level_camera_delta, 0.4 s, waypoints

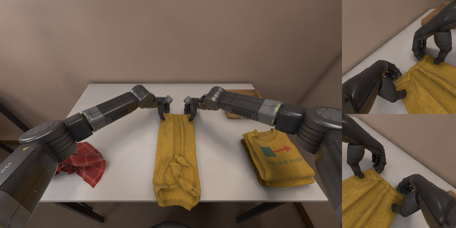R 90 545 514, -21 98 -5, -23 0 97, 40, tips 15 19 124, 21 74 126, 3 74 125, -13 75 122, -27 77 109. L -30 544 519, 20 98 -6, -29 0 -96, 40, tips 15 -19 125, 21 -75 126, 4 -75 125, -13 -75 121, -27 -77 109. Base. Head 0 42. Camera 1348, 0 72 69, 100 0 0

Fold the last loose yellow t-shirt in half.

R500505501500500500499t500500500i500500500m500500500r500500500l500500500 L500505501500500500501t500500499i500500500m500500500r500501501l500500500 B500500500 E499500
